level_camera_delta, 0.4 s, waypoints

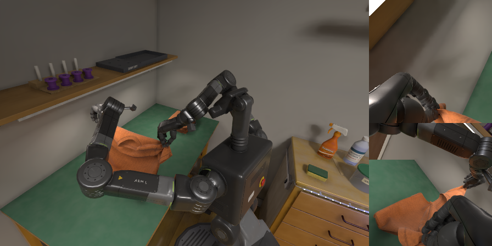R -45 513 648, -9 99 4, -100 -9 2, 0, tips 15 36 123, 21 48 125, 3 46 125, -12 47 122, -28 49 110. L -372 512 800, -35 92 17, 52 34 -78, 0, tips 14 -40 125, 22 -49 125, 7 -51 125, -13 -47 122, -28 -49 110. Base. Camera 776, 4 52 85, 100 -8 0

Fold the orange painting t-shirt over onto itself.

R527500558500499500500t505535481i497477488m502490494r500501500l500500500 L527500556500499500500t506459477i496523488m498511494r500500500l500500500 B500500500
